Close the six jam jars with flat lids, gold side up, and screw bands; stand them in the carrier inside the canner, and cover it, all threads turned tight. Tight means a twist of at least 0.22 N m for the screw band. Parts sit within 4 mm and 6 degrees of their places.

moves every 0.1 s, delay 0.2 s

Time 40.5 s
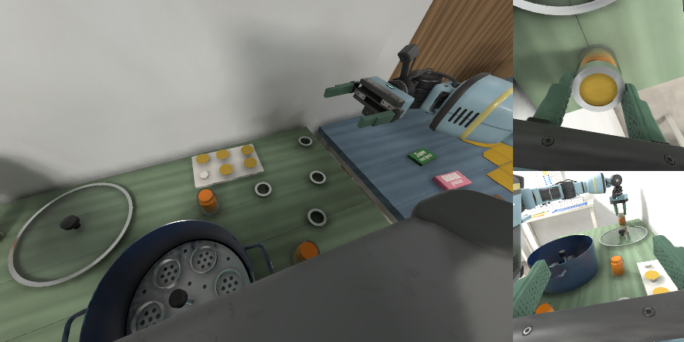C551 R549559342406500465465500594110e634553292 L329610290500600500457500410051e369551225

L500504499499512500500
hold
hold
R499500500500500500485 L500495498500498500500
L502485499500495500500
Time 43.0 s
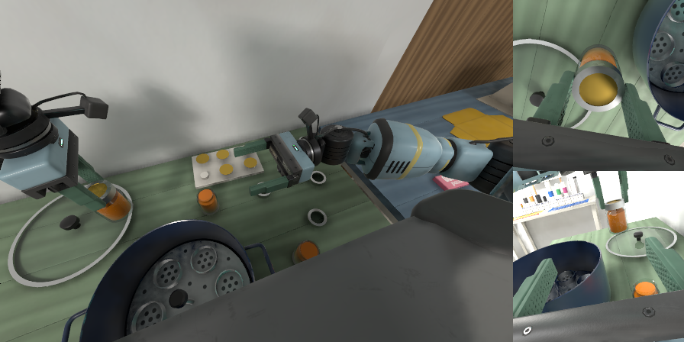C551 R490577307406500465465500594095e615569307 L437575296500600501558500418051e380535246

R448501480 L554486503500481500500
R456500484 L546488502500484500500
R468501489 L533492501500488499500
R479500493 L521495501500492499500
R489501497 L510497501
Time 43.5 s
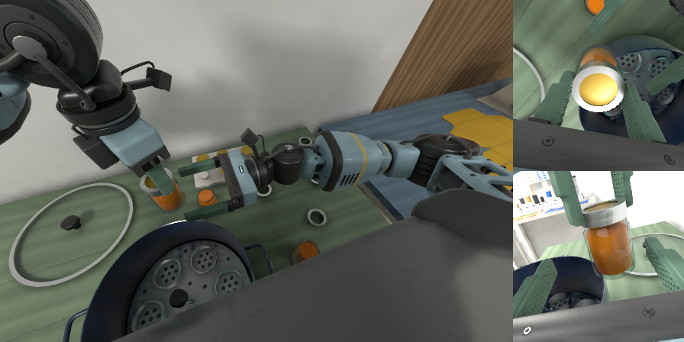C551 R465578297406500465465500594095e593574317 L463569298500600500581500441051e396527262

hold
R500500500 L500499500
hold
R500500500499500500482
R500500502
R499500504500500500500
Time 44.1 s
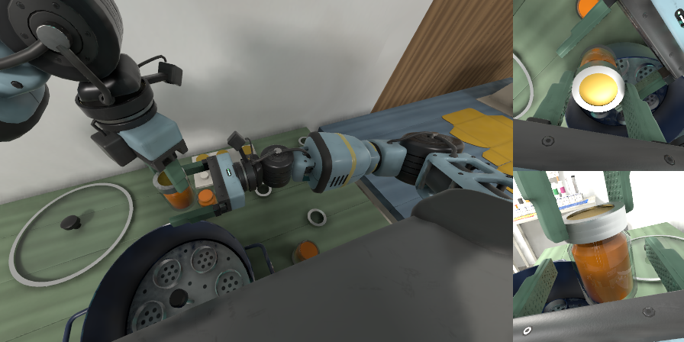C551 R462578296406500465465500594094e591575318 L466568298501600500582499443051e398527263

hold
hold
hold
R500500500500500500464
hold
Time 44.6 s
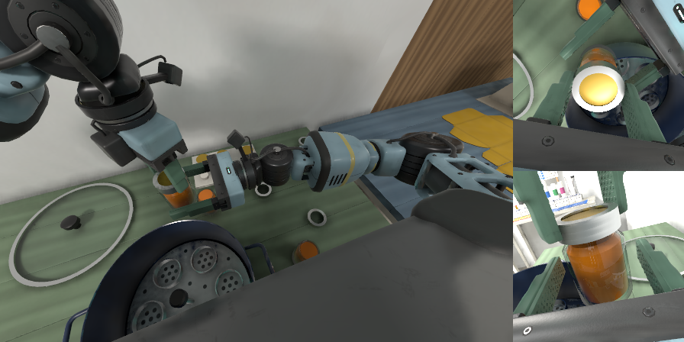C551 R462578297406500465465500594077e590575318 L466568298501600500582499443051e398527263

hold
hold
hold
hold
L500499500501511500500
L500499500501530501500
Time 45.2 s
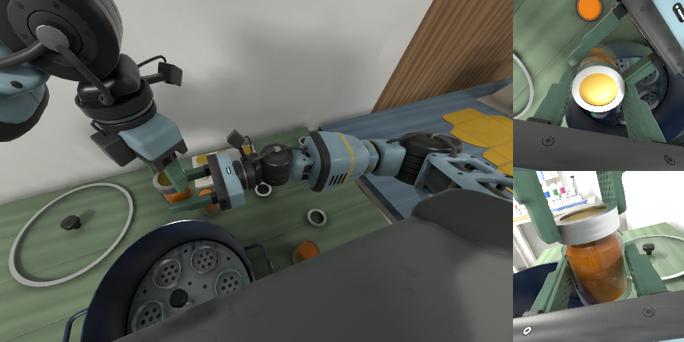C551 R462578298406500465465500594053e590575318 L466568298501600500582499443051e398527263

L500500500501544501500
L500500500501549501500
L500500501501550501500e499496499
L500499501501550501500e499492498
L500499500501549501500
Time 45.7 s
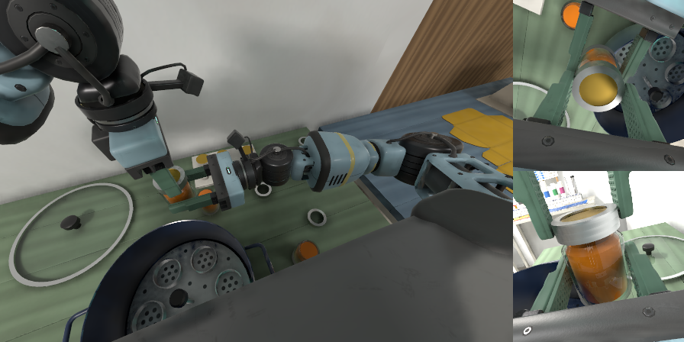C551 R462578298406500466466499594053e590575318 L466568298501600500530500405051e398529264

L500499500501549500500
R500500499 L500500501501550500500e499502500
L500499501501550501500e499493498
L500499500502549501500
L500499500502549500500e500501500
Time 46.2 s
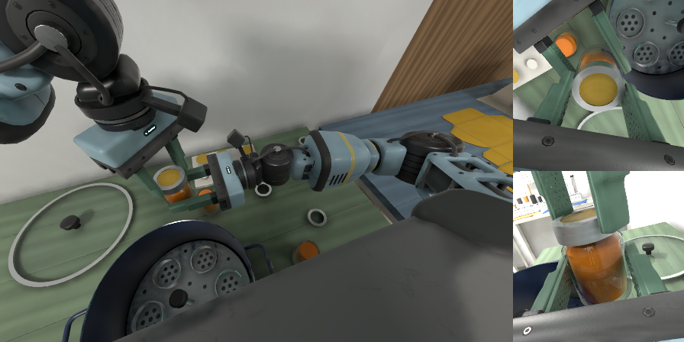C551 R462578297406500466466500594053e591574318 L466568297501600500442500419051e399528264

L500500501501550500500e498501499
L500499501501550500500e499494498
L500499501501549500500
L500499501501549500500
L500500501501550500500e500508502
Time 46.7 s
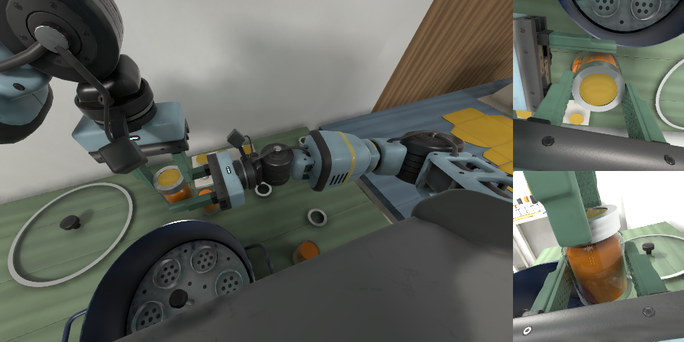C551 R462578298406500466466500594053e591574318 L466568298500600500400500497051e398528264

L500499501501550500500
L500499500501538500500
L500499500501520500500
hold
L500499500
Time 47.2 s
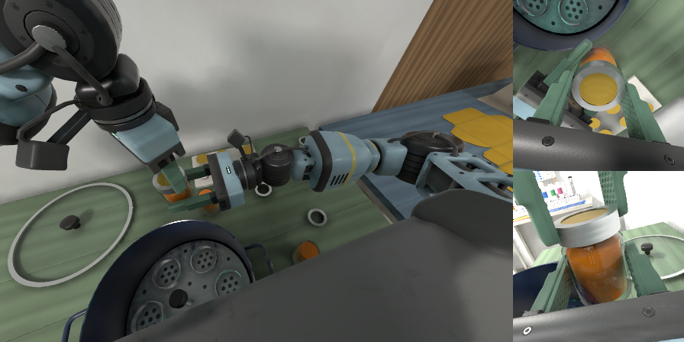C551 R462578297405500467467500595053e591574318 L466568298501600501427500568052e398532264

hold
R501500499500498500526
hold
hold
hold
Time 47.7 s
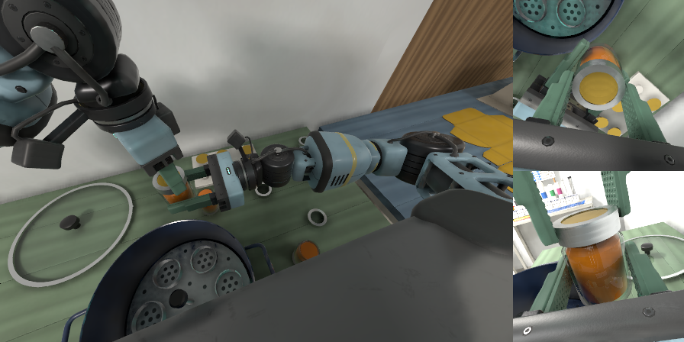C551 R462578297406500466466501594069e591574318 L466568298501600501429500571051e398532265

hold
hold
R506498504500499500516
R518497512
R532495521 L502501494500498500500
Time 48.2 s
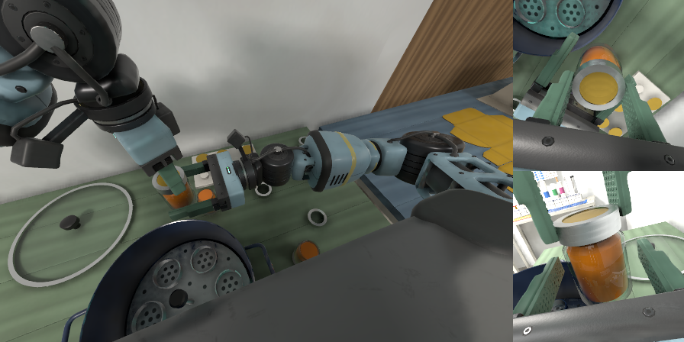C551 R463578298406500465465500594089e592574318 L466568298501600501430500571051e399532265

R545493529 L505503483500494500500
R552491533e543486483 L509506470500489500500e496497496
R554491535e541484481 L512512458499485500500e495497496
R551491533e534485482 L511524460499482500500e496505498
R546492531e527487484 L507540475499481500500e496517500
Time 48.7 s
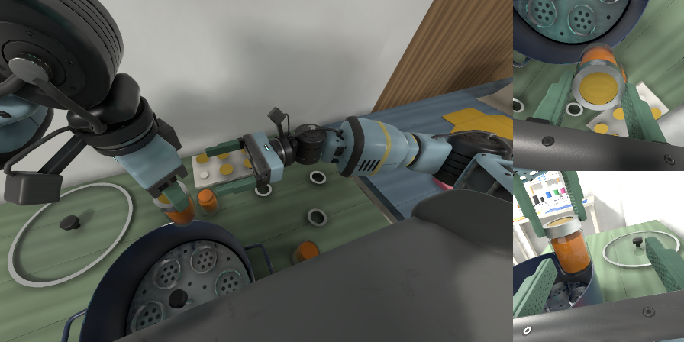C551 R486574313406500465465501594095e611568310 L469571286501600501420500560051e397531263

R536495525e519490488 L503548489499482500500e496524502
R525496517 L500545496500484499500e498524500
R514498509 L500535499500488499500e499520500
L500523499500492500500e499513500
L500512500500496500500
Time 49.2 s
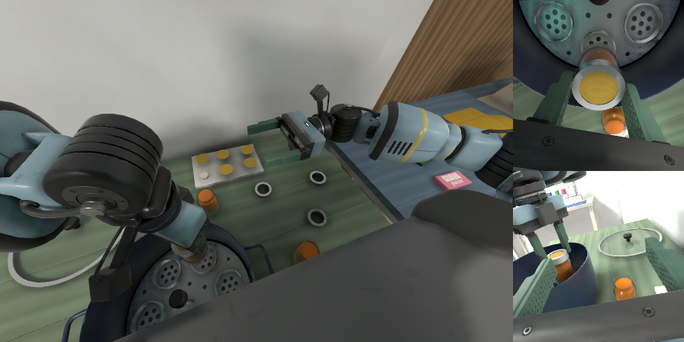C551 R504571325406500465465501594095e621563304 L471593279501600501405501533051e395542263

L500504500500498500500
R500500500
hold
hold
L500509501500500501500
L501519501
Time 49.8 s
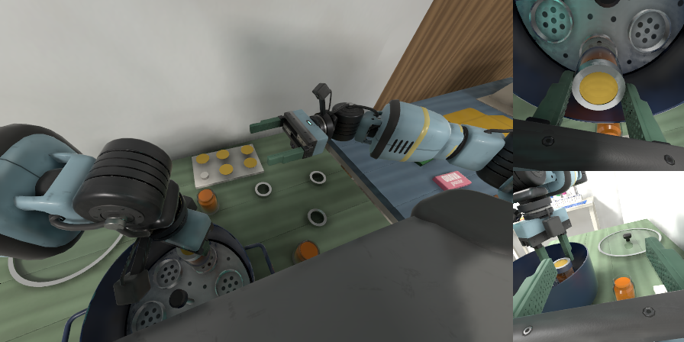C551 R504571325406500465465501594095e621563304 L471597279501600501404501528051e395544263

L501523500499500501500
L500520500
L500516500500501501500
R500500500 L500510500
L500504499500500501500
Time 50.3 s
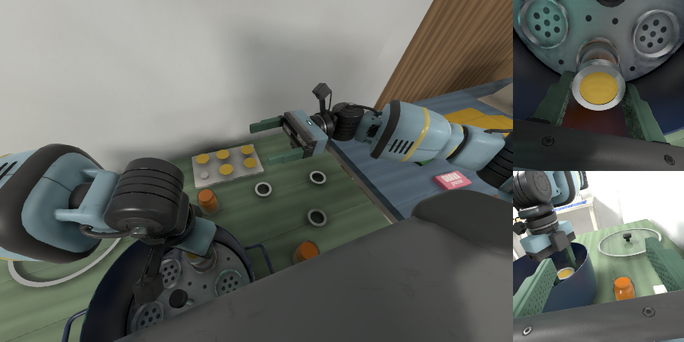C551 R504571325406500465465501594095e621563304 L472607279499600500404499528051e397550264

hold
hold
L500499500500500500500
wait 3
L500500500500500500510
hold
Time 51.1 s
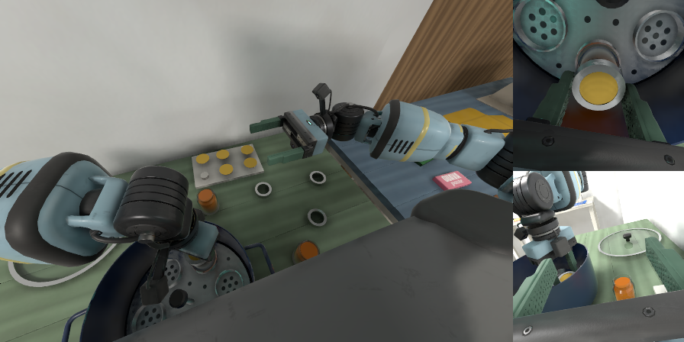C551 R504571325406500465465501594095e621563304 L472608279499600500404499529051e397551264

hold
hold
R499501500
R494508503494501492500 L500493500500498499500
R488517506486502481500 L500483500500496497500
R483523509479504472500 L498476501502490493500
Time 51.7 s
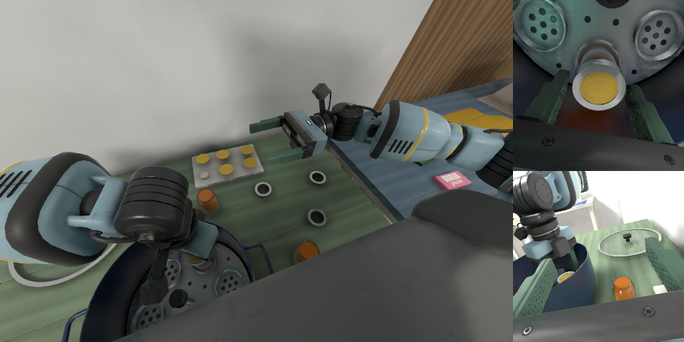C551 R503572325406503465466505594095e620562305 L472607279499600500404499528061e396550264

R480528511475506467500 L496473502503482488500
R479529514473510465500e472468524 L489475502503478484500
R479529517473514464500 L481478503502477482500
R479528520475518463466 L475482503501476481500
R480527522476522463500 L473485503499476481500
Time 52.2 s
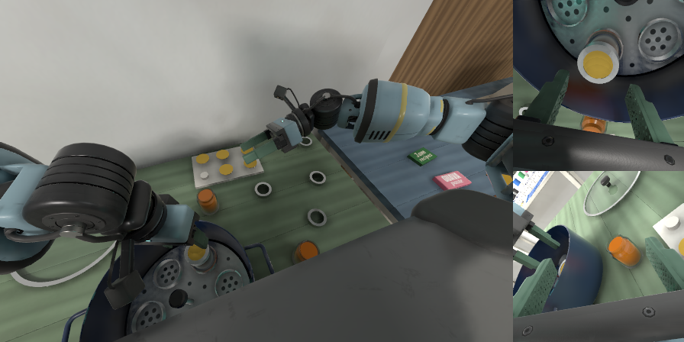C551 R493587332415542468499559581095e607549316 L467594280521598508402521497061e383549251

R481525524478526464500 L471487503497477480534
R482525526480529464500e437455513 L470488504496478479500
R483524527482532465500e430458506 L469489504495478479500
R484523528486535466500 L469490504494479479500
R485523528489537468500e429485497 L469491503492480478500
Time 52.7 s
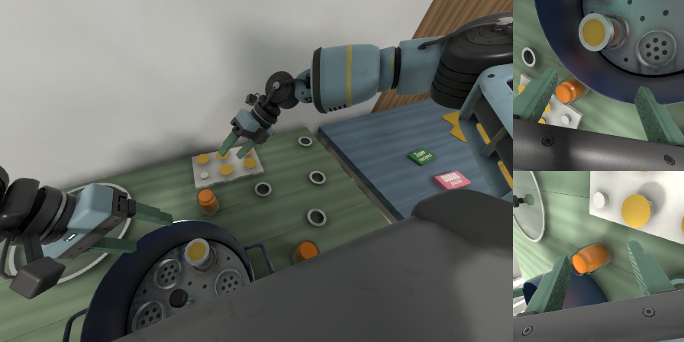C551 R482600346444580479571560536061e576526324 L452587282550585518427552456095e368553220

R485519528493537470500e436504496 L469490504492481478500
R487521525496537473500 L470492504491483478500
R488522523499535476500 L472493503490485479500
R490519520501532479500 L472492503489486479500
R494518512502525484500e473542497 L470492502488487478500
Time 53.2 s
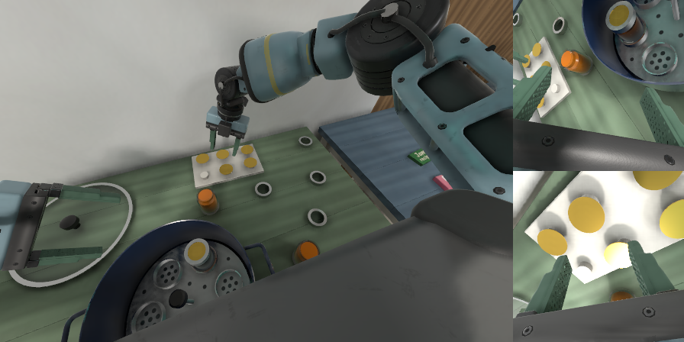C551 R475610361483598494594515471061e541526320 L436581283573563527472563428095e366552198

R498514507503518489500e490538501 L469491503486488476500
R503510506502511494500e495522500 L469491503485489475500
L468491503484490475500
L467490502484491475500
R500500499500500500500 L468490502484493475500
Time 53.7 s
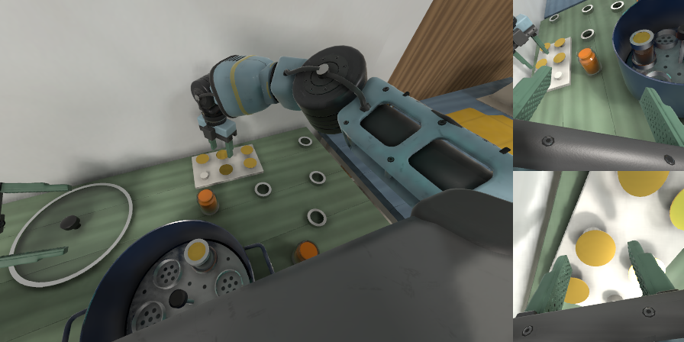C551 R473617364500600500584500445061e532540319 L418577285588535532515544412095e366553190

L468490502483495475500
L469491503484497476500
L475493502487498481500
L483495501491499487500
L492497500496500493500
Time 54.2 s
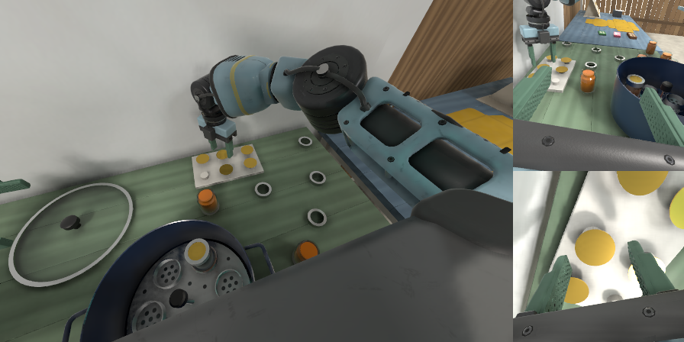C551 R474617364500600500584500445061e532540319 L402572286594504535535506406095e367556193

R500500500
hold
hold
R499506502
R498511503e497515499
R498512502e498515500 Le500496502
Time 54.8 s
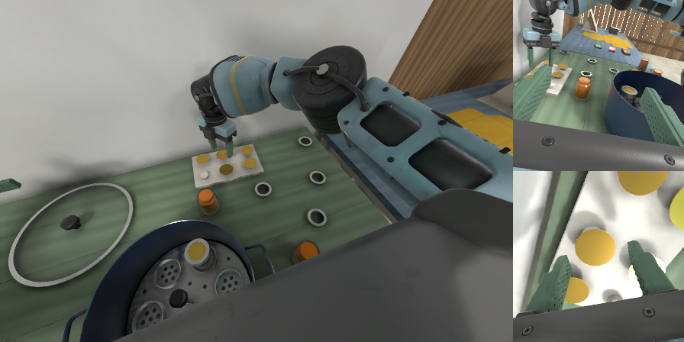C551 R473617365500600500584500445061e531541319 L399571286594500535535500406095e367557194

R500509501 L500500501
hold
R500501500
R500500500500500500480
hold
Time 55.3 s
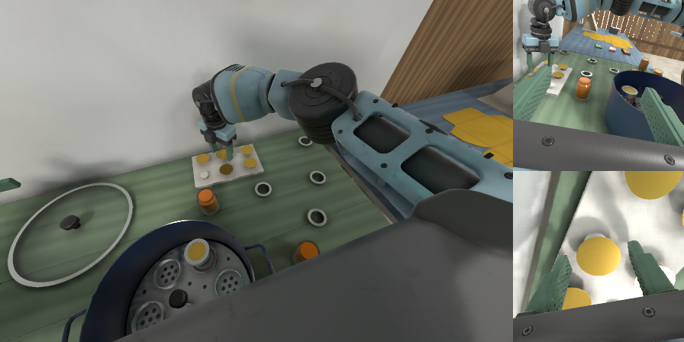C551 R473621365500600500584500445061e530545318 L399571286594500535535500406095e366556194

hold
hold
hold
hold
R501491498500496500495
R502482494500491500500
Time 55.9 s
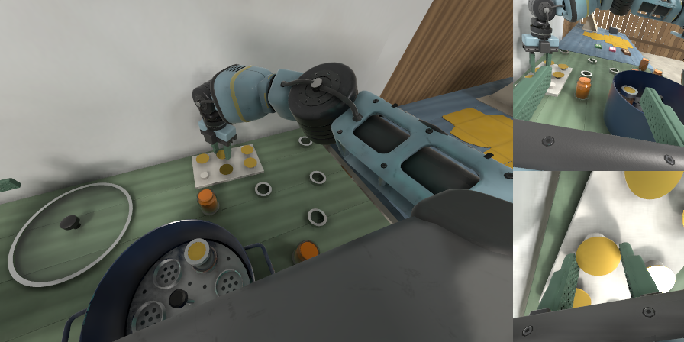C551 R473621365500600500584500445044e531545318 L399571286594500535535500406095e366556194

R504477485500478500500
R506478475500465500500
R507479470500457501500
R507481468500454501500
R506483467500453500500
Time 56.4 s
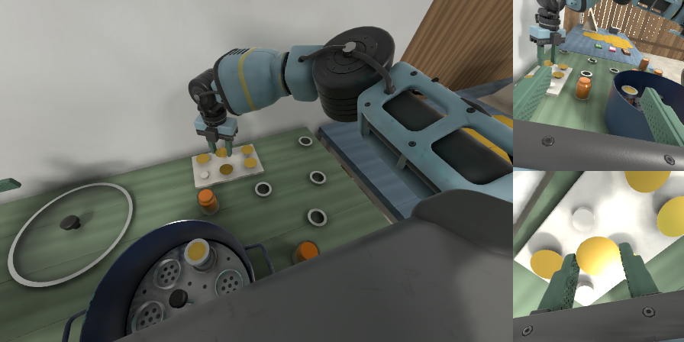C551 R475610356500600500600500491044e541532322 L399571286594500535535500406095e366556194

R505484467499454500500
R504485467499454500500
R504486467500453500500e513486499
R504485467500453500500
R502484466499453500500
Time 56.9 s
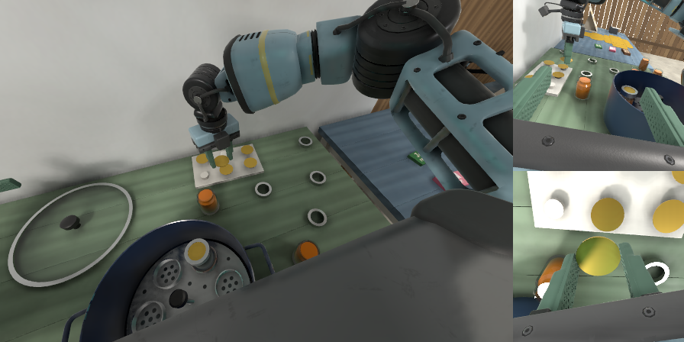C551 R478602338500600501570500571044e550524322 L399571286594500535535500406095e366556194

R499483467499453500500
R497483468500454500500
R493489473500459500500e495496498
R489498480500465500500e489500498
R490507492499475500500e491506500
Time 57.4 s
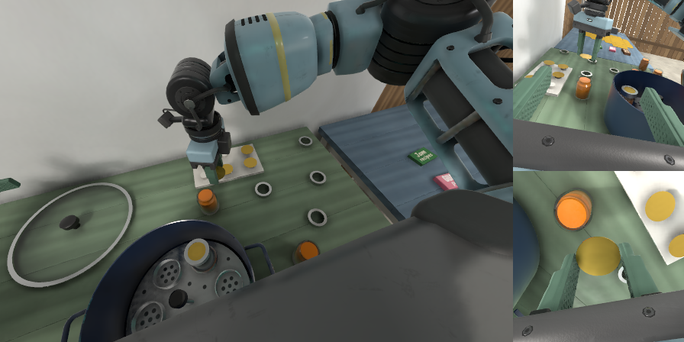C551 R477593321500600500493500600044e552520322 L399571286594500535535500406095e366556194

R494511502499485500500 L500501500
R498508504500493500500
hold
R500500500
hold
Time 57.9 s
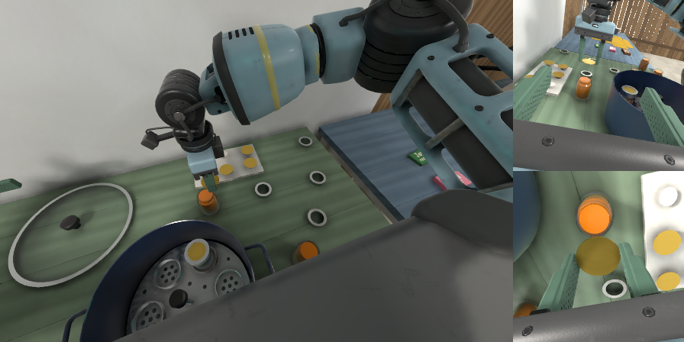C551 R474597319500600500467500594044e549523322 L399571286594500535535500406095e366556194

R498502500
R491507497
R484514495
R486521495
R492523498
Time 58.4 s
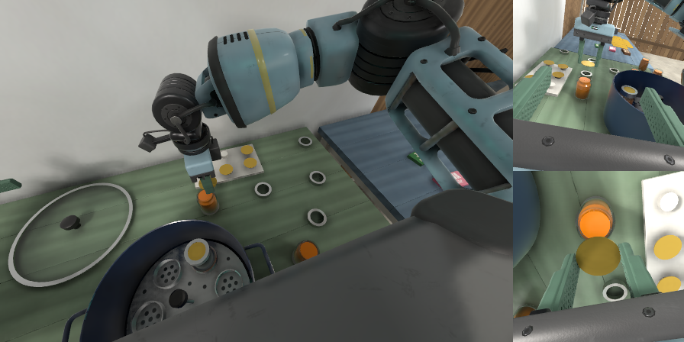C551 R471600318500600500467500594044e545525321 L399571286594500535535500406095e366556194

R497519499
R500513500
hold
R500502500
hold
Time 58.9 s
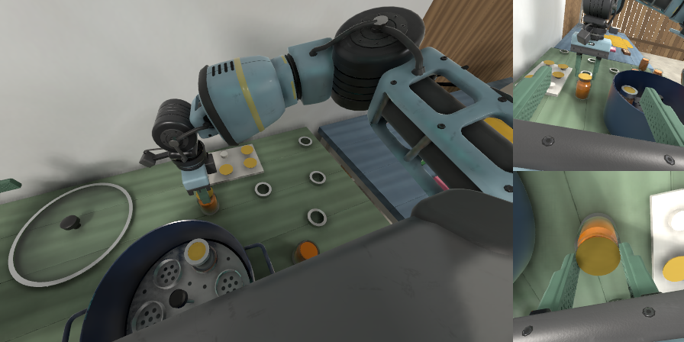C551 R469609318500600500467500594044e542530322 L399571286594500535535500406095e366556194

hold
R500501500500500500516
hold
hold
hold
R500493500500499501511
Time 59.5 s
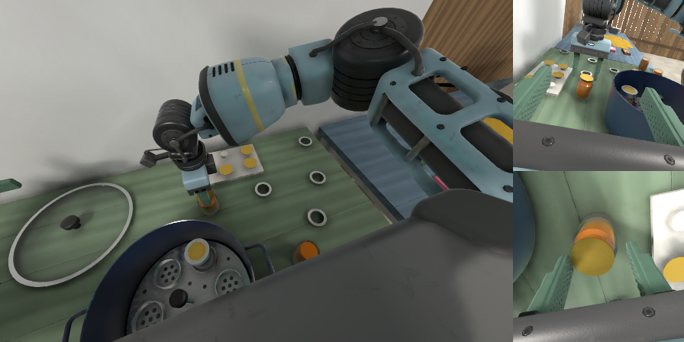C551 R469609318500600500467500594060e542530322 L399571286594500535535500406095e366556194

R502481502
R514478512500498500500
R532487526500497499500
R543497536500496500500e542496507
R548503540500496500500
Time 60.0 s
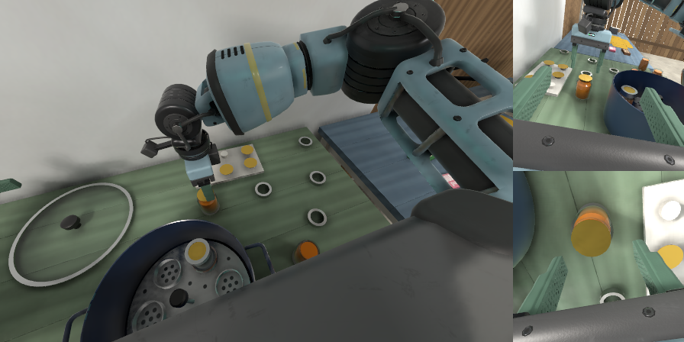C551 R475602323500600500464500593071e550527323 L400571286594500535535500406095e367556194

R548506540500496500500
R548508540500496500500
R548509540500496500500
R548509540500496500500e536506498
R548509540500496500500e531506497
